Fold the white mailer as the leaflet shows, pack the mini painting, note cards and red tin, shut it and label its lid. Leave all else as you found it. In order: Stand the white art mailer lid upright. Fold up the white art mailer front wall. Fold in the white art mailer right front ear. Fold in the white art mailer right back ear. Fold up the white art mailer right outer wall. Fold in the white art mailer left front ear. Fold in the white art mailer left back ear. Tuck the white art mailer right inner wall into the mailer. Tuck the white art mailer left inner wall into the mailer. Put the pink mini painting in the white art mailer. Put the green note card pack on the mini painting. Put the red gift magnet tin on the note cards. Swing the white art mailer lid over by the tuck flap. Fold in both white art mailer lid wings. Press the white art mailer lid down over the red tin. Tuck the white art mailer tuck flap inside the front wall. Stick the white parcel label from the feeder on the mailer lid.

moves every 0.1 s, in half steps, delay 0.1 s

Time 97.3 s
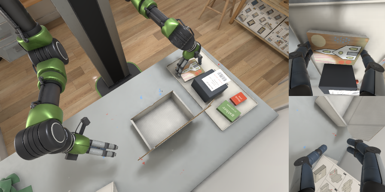C567 R459636257563577489576436486050t500466645i512534647m488533646e406604338 L552673363510598480589500545122t500570646i512430647m488430647e478605434

Li500516504m500516504
hold
Lt500481504
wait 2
L499468502
L494438498498498499500
L474406491492496498500
L448394480488494499500
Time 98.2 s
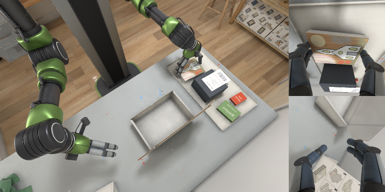C567 R459636257563577489576436486050t500466645i512534647m488533646e406604338 L552669363510597480589500545122t500569646i512430647m488430647e478605435

L428396460486492498500
L420408437485492500500
L421428410487494501500
L427450389
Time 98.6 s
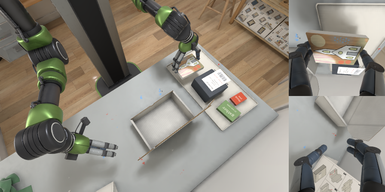C567 R459636257563577489576436486050t500466645i512534647m488533646e406604338 L543654358512596474588502548122t500569646i512430647m488430647e478605439

L431470371498500501500
L436484362503500503500
L437492357506498502500
L437496357508496502500
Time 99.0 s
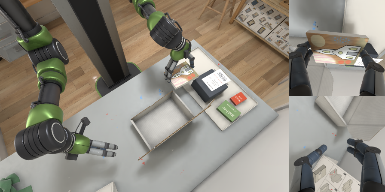C567 R459636257563577489576436486050t500466645i512534647m488533646e406604338 L532648339512595472587503549122t500569646i512430647m488430647e486606428

L437498357510494501500
L437500358510494501500
L434506362510492503500
L430512369508492502500
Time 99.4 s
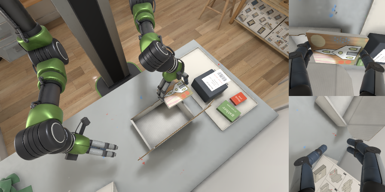C567 R459636256563577489576436486050t500466645i512534647m488533646e406604338 L523648317513597477585501552122t500569646i512430647m488430647e490605406

L430526386505492504500
L436542408501492502500
L455564438
L479582463
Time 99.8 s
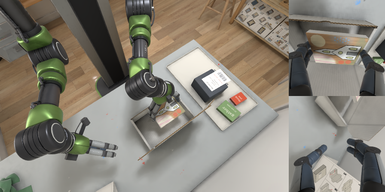C567 R459636256563577489576436486050t500466645i512534647m488533646e406604338 L513652298513597482583500556122t500569646i512430647m488430647e488599385

L495594480
L505596489
L506582493
L502560499
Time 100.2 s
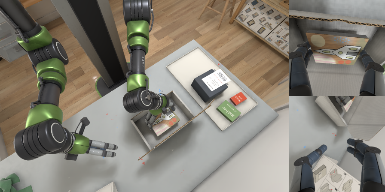C567 R459636256563577489576436486050t500466645i512534647m488533646e406604338 L510665292513597482582500557122t500569646i512430647m488430647e488595378

L502536501
hold
hold
hold
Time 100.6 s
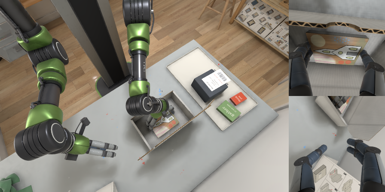C567 R459636256563577489576436486050t500466645i512534647m488533646e406604338 L511673292513597481582500557122t500569646i512430647m488430647e488594375

hold
hold
L501498502
hold
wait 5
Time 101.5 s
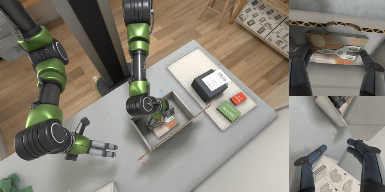C567 R459636256563577489576436486050t500466645i512534647m488533646e406604338 L511673292513597481582500557123t500570646i512430647m488430647e488594375

Lt500482504i500518504m500517504
Lt500487503i500512503m500512503
Lt500496501i500503501m500503501
Lt500501500i500499500m500499500
Lt500502500i500497500m500497500
Lt500503501i500497500m500496500
Lt500504500i500496499m500496499
Lt500507497i500494497m500494497
Lt500506497i500495498m500496498
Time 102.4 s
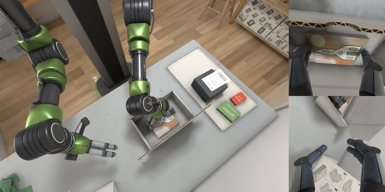C567 R459636256563577489576436486050t500466645i512534647m488533646e406604338 L511673292513597481582500557126t500574646i512425646m488425646e488594375

hold
hold
L499492504
L496464505
L495430511
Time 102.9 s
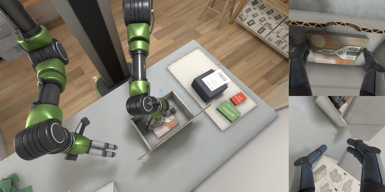C567 R459636256563577489576436486050t500466645i512534647m488533646e406604338 L511673292513597481582500557126t500579643i512421644m488421644e488594375

L489394518
L495382528t500499500i500503501m500501500
L526398534502500499500t500495502i500506502m500505502
L563426542504500499500t500496502
